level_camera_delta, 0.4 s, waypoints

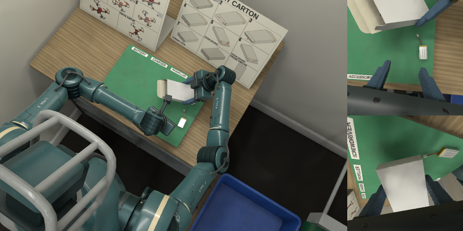R 54 1161 458, -62 78 0, 1 1 -100, 73. L -26 1130 339, 17 92 34, 77 9 -63, 56. Base. Camera 1242, 1 95 30, 100 -1 0

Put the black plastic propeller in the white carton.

R494504500500500481497 L551533483506477486500 B500500500
